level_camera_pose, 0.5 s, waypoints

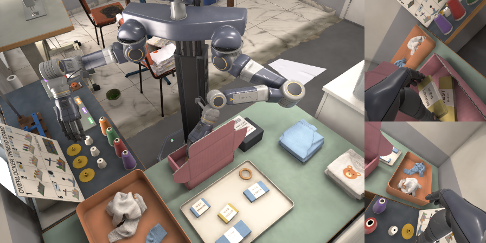R -463 782 676, 0 100 0, 34 0 -94, 96, tips 15 -12 123, 21 106 124, 4 106 125, -13 107 122, -28 104 102. L -2 963 671, 13 97 -18, 82 0 57, 96, tips 15 9 124, 21 -103 125, 4 -102 125, -12 -97 121, -27 -96 106. Base. Camera 1077, -6 76 65, 100 8 0
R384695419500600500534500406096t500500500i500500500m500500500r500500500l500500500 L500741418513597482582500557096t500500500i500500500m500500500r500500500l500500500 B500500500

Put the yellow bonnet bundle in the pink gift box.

R384695419500600499534499406096 L500756418513597482582500557082t500488503i500505502m500505500l500499499
